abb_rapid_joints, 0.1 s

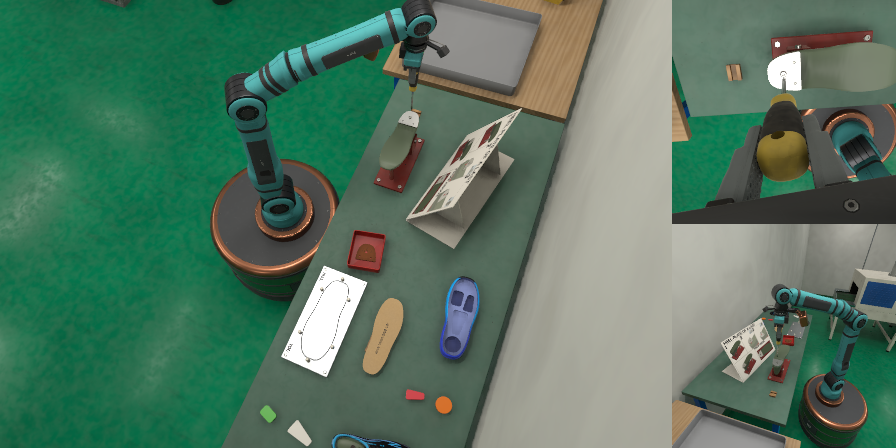R joints -28 -2 78 0 105 -155, 537 255 366, -2 0 -100, 6 -100 0, 31. Base. Camera 750 -811 1588, -21 38 -90, 95 31 -9
MoveAbsJ [-28.1,-2.4,78.5,0.2,104.7,-155.1], vmax, fine, tool0;
g_MoveTo 31.2;
Set_base [0.0,0.0,0.0];

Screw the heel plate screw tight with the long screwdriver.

MoveAbsJ [-28.1,-3.1,80.9,0.7,102.8,-156.1], vmax, fine, tool0;
g_MoveTo 21.5;
